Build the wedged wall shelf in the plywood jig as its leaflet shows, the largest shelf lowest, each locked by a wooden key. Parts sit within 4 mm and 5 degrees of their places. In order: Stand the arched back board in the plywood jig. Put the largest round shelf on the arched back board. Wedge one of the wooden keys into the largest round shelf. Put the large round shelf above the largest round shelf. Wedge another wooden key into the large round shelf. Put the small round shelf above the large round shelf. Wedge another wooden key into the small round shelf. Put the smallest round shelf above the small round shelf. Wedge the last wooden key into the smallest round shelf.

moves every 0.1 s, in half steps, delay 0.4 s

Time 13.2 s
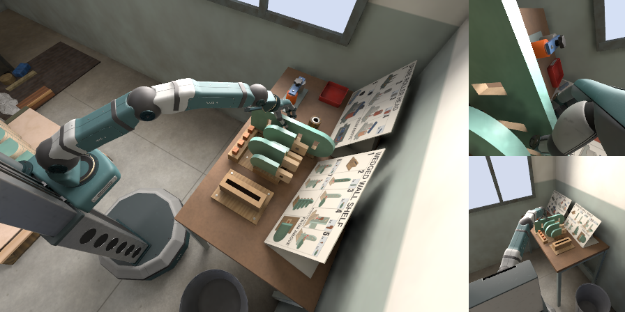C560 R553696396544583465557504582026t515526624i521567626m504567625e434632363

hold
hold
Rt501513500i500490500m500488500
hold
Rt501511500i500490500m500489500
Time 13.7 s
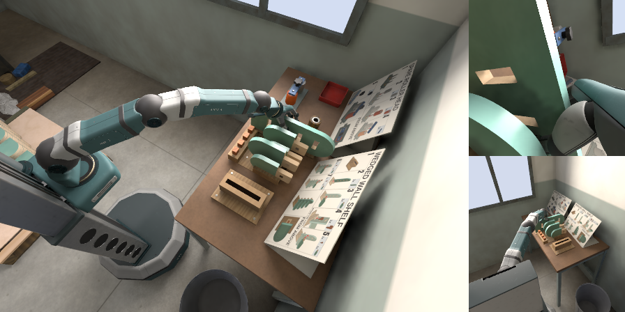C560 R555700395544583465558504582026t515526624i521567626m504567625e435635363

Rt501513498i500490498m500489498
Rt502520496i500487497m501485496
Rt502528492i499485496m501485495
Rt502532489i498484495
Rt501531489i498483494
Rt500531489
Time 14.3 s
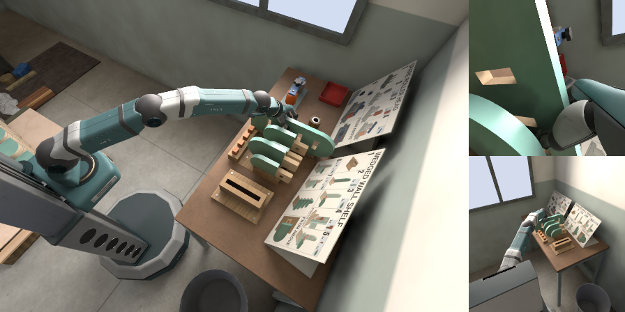C560 R555700395544583465558504582013t515531626i522559627m504559628e435635363

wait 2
R503490499
R502472501
R501448503
R494426501
R490408505
R486400507500498500500
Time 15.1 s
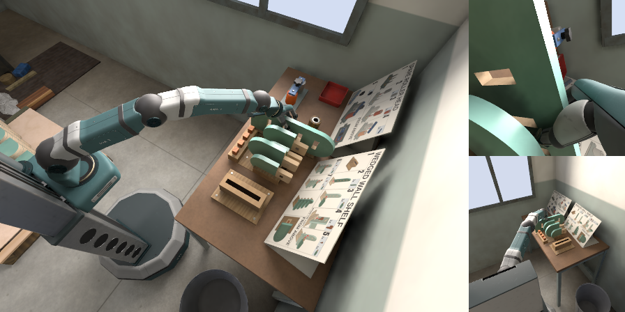C560 R555699395543583465558504582012t515532627i522559627m504559629e435635363

R482392510
R479394510498496499500
R476394508497494493500
R472400506495490485500
R471412500492486476500
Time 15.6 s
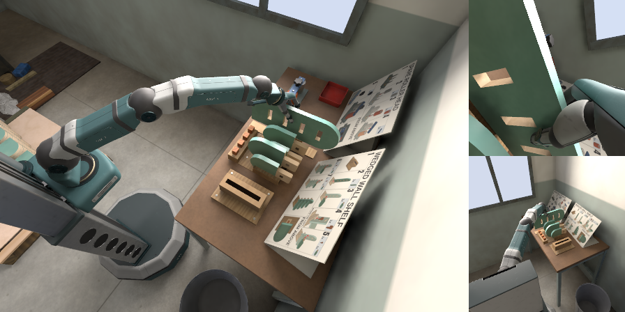C560 R553679397544583465557504582012t515532627i522559627m504559629e431625363

R472432496490484472500
R474448493487484468500
R476456494486484467500
R476456494486486467500
R477458492486488467500
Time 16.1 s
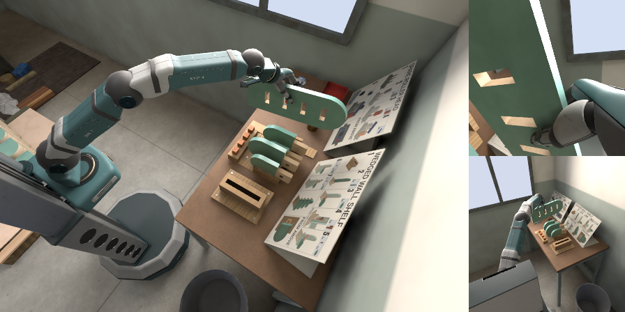C560 R548655398557575466550501587012t515532627i522559627m504559629e420607361

R478458490484488466500
R478460490484490466500
R478462490484492466500
R477466487485494464500
R477472485484494463500
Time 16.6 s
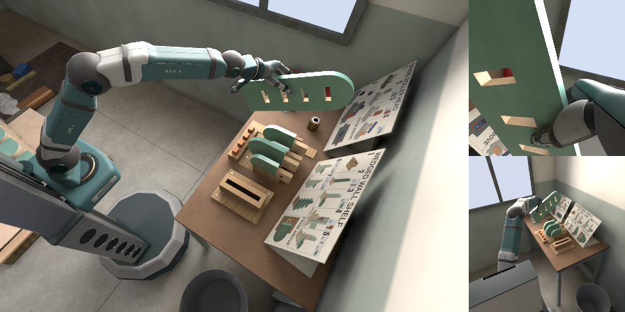C560 R543643397581549468538499593012t515532627i522558627m504559629e409594357

R478476483482496465500
R479480481482498465500
R478486479482500465500
R476492478484502463500
R476496475484504463500
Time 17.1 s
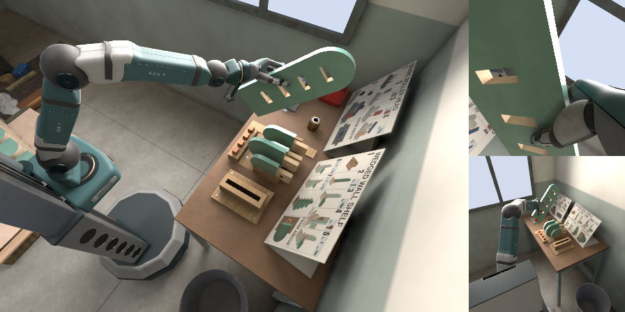C560 R537634394594517469531502595012t515532627i522558627m504559629e402588355

R477500473482506465500
R478502471482508465500
R478504471482508465500
R477506473484510463500
R477506473484512463500
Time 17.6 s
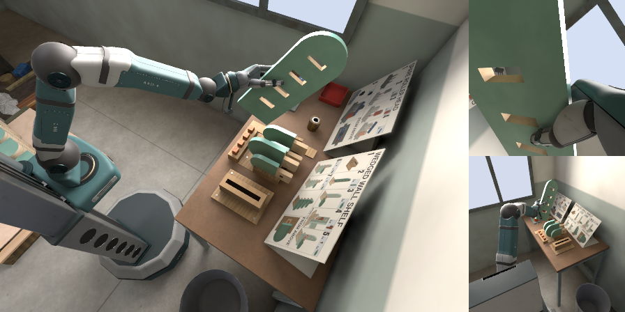C560 R531630389593482469533506594012t515532627i522558627m504559629e401588354

R480504472482514465500
R480504472482514465500
R480504472484516466500
R482502476488514471500
R488500482491510477500
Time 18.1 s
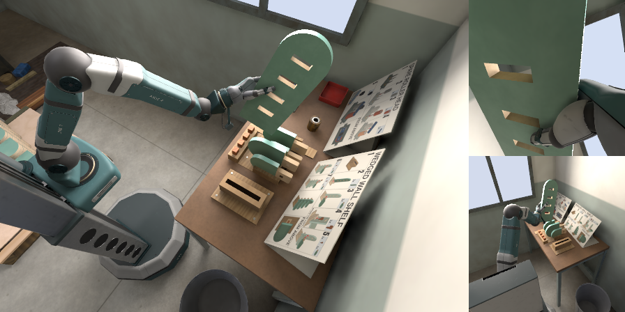C560 R525631382580449467543509590012t515532627i522559627m504559629e407592355

R492498490494506487500
hold
hold
R499496502499500497500
hold
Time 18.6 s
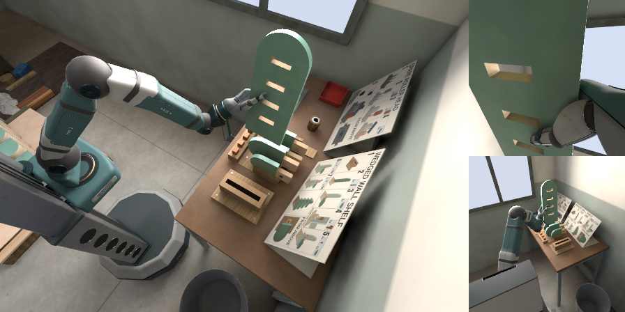C560 R520632376561428466555507583012t515532627i522558627m504559629e413598355

hold
hold
hold
R499494502
R498494503
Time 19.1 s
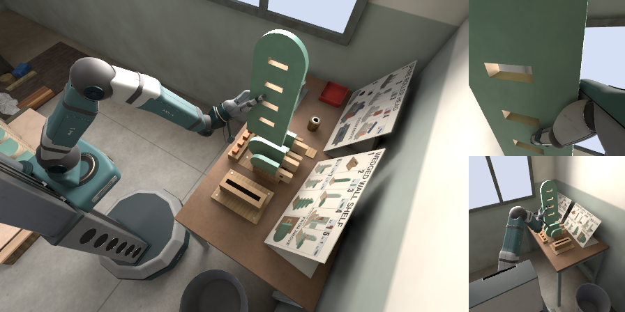C560 R520632376560427466555506583012t515532627i522558627m504559629e414598356

hold
hold
hold
B496500501
B486500501
B472500501
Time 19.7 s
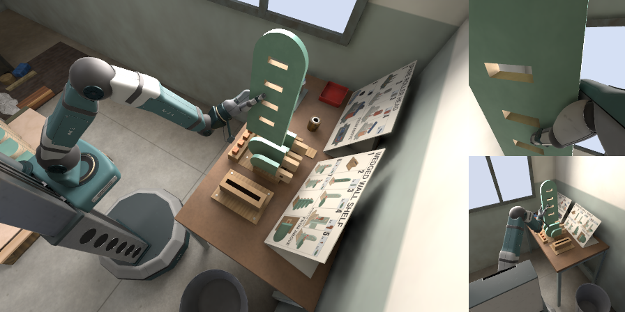C560 R519632376560427466555506583012t515532627i522558627m504559629e414598356

B457500501
B446500502
B440500503
B439500503
B442500503
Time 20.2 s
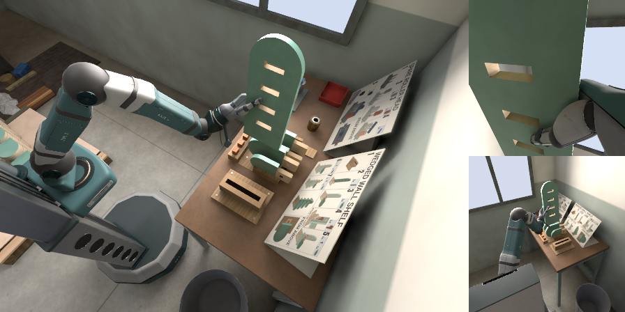C560 R514632368560427466555507583012t515532627i522558627m504559629e408598347

B448500502
B459500502
B473500501
B488500500
hold
